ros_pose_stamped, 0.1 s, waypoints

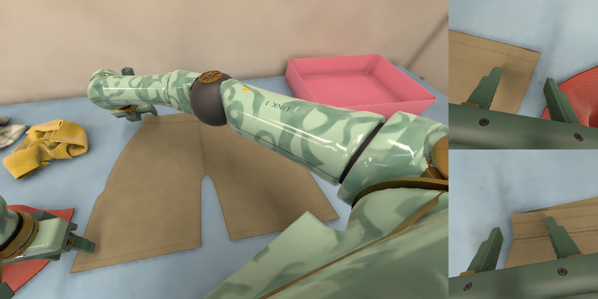R 729 -100 45, 45 -30 -84, -42 -90 9, 60. L 405 179 44, -3 -6 -100, 42 91 -6, 60. Base. Head -35 52. Camera 162 -43 484, 50 -35 -79, -57 -82 0
right_pose: {position: {x: 0.7290, y: -0.0996, z: 0.0451}, orientation: {x: 0.940, y: -0.194, z: 0.262, w: 0.103}}
right_gripper: {position: 0.0601}
left_pose: {position: {x: 0.4046, y: 0.1790, z: 0.0436}, orientation: {x: -0.214, y: -0.976, z: 0.031, w: 0.008}}
left_gripper: {position: 0.0601}
base: {forward: 0.0000, left: 0.0000, turn_left: 0.000}
head: {pan: -0.609, tilt: 0.909}

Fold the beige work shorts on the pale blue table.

right_pose: {position: {x: 0.7295, y: -0.1001, z: 0.0378}, orientation: {x: 0.941, y: -0.197, z: 0.259, w: 0.097}}
left_pose: {position: {x: 0.4037, y: 0.1791, z: 0.0374}, orientation: {x: -0.207, y: -0.978, z: 0.032, w: 0.007}}
base: {forward: 0.0003, left: -0.0001, turn_left: 0.001}
head: {pan: -0.606, tilt: 0.910}
